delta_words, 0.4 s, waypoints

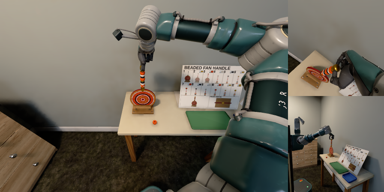R -8 235 470, 0 100 0, -7 0 100, 11, tips 18 28 106, 18 65 108, 7 44 65, -10 41 58, -22 41 53. Base. Head -25 42. Camera 553, 0 67 74, 100 0 0

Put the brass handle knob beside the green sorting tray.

R away 2 ccw 48 close 11t500506498i501492497m500500499r499501498l500501498 B500500500 E501500
